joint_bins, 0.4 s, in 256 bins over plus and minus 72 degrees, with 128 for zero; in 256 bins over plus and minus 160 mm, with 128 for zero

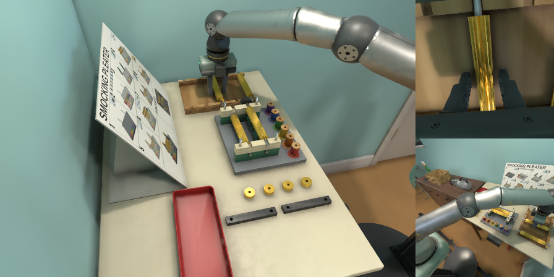R joints 40 70 -16 36 15 75 42, 556 -512 30, 0 0 -100, -100 2 0, 35. Torso joints 458. Camera 761 275 612, -15 -69 -71, -98 22 -1

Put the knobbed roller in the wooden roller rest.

126 118 128 136 127 129 128 82 128
